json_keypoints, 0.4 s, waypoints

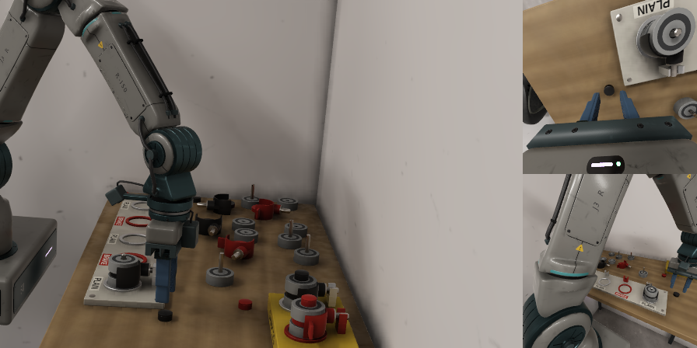R 442 -234 50, 1 -1 -100, 11 99 0, 36. Camera 534 -1403 543, 4 97 -24, 100 -2 8
{"arm": {"points": [441.0, -233.7, 169.7, 439.0, -262.2, 49.8, 445.1, -206.5, 49.6]}}

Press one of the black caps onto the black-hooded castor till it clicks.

{"arm": {"points": [442.5, -235.1, 135.9, 440.7, -263.8, 16.1, 446.8, -208.1, 15.8]}}
